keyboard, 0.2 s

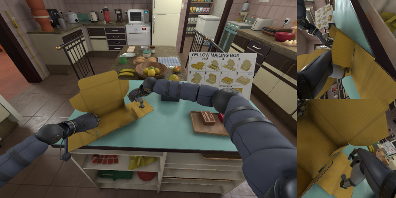R -76 505 553, 1 100 6, -73 -4 68, 36, tips 15 12 111, 15 82 112, 6 44 74, -10 40 66, -21 39 59. L -297 513 419, -26 67 70, -93 2 -36, 0, tips 13 -44 122, 17 -56 126, 4 -54 125, -12 -53 120, -28 -51 109. Base. Head -19 40. Camera 536, 0 64 77, 100 0 0

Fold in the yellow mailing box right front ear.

-
